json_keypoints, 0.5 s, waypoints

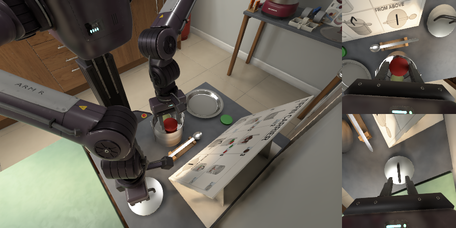R 569 -248 91, 0 1 -100, 89 -47 0, 34. L 485 -35 122, 11 -5 -99, -41 -91 0, 53. Camera 734 -273 612, -44 43 -78, 72 69 -3
{"right": {"points": [569.1, -249.1, 210.7, 545.3, -235.8, 90.8, 593.2, -261.0, 90.7]}, "left": {"points": [471.3, -29.2, 241.3, 470.1, -68.0, 122.1, 499.5, -1.7, 122.3]}}

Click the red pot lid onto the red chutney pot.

{"right": {"points": [569.2, -249.2, 210.6, 545.5, -235.9, 90.6, 593.4, -261.1, 90.6]}, "left": {"points": [471.9, -29.4, 213.8, 472.6, -63.8, 94.6, 498.1, -6.4, 94.8]}}
